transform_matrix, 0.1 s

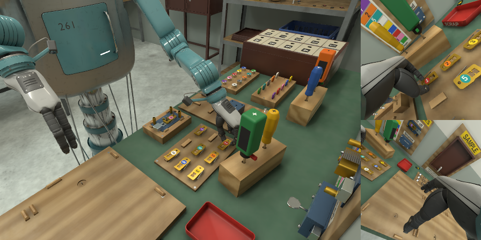R 423 -209 1005, 0 0 -100, 100 0 0, 96, tips 15 -12 123, 21 106 124, 4 106 125. L 586 198 824, 5 1 -100, -99 -11 -5, 7, tips 15 -31 124, 15 -62 125, 7 -44 68. Base. Camera 884 -252 1317, -60 51 -61, 67 75 -3
right matrix: 0.000 1.000 -0.002 0.423 1.000 0.000 0.001 -0.209 0.001 -0.002 -1.000 1.005; gripper: 0.096; thumb: 0.015 -0.012 0.123; index: 0.021 0.106 0.124; middle: 0.004 0.106 0.125
left matrix: 0.114 -0.992 0.048 0.586 -0.993 -0.113 0.010 0.198 -0.004 -0.049 -0.999 0.824; gripper: 0.007; thumb: 0.015 -0.031 0.124; index: 0.015 -0.062 0.125; middle: 0.007 -0.044 0.068
base: 0.000 0.000 0.000

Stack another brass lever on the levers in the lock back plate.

right matrix: 0.001 1.000 -0.002 0.424 1.000 -0.001 0.001 -0.209 0.001 -0.002 -1.000 1.005
left matrix: 0.114 -0.992 0.049 0.585 -0.993 -0.114 0.011 0.199 -0.005 -0.050 -0.999 0.827; gripper: 0.000; thumb: 0.016 -0.046 0.119; index: 0.017 -0.047 0.120; middle: 0.007 -0.044 0.066
